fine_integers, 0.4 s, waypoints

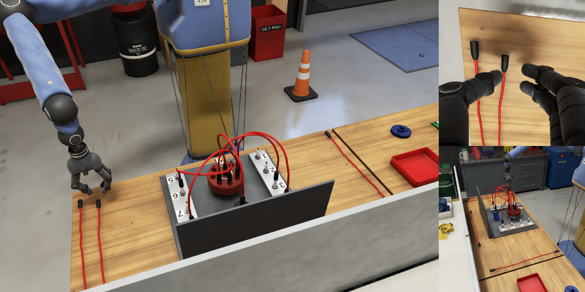R 691 -643 95, -1 1 -100, -4 100 1, 27, tips 0 -25 177, 15 24 178, -15 24 178. Base. Camera 1593 -408 1003, -72 20 -67, 30 95 -4
69080,-64318,9516,658,-31340,-86,2695,0,-2548,17684,1517,2388,17780,-1517,2404,17816,0,0,0

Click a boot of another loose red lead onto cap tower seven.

69391,-65351,7651,137,-31404,-80,2706,0,-2546,17689,1517,2424,17715,-1517,2336,17769,1,2,3
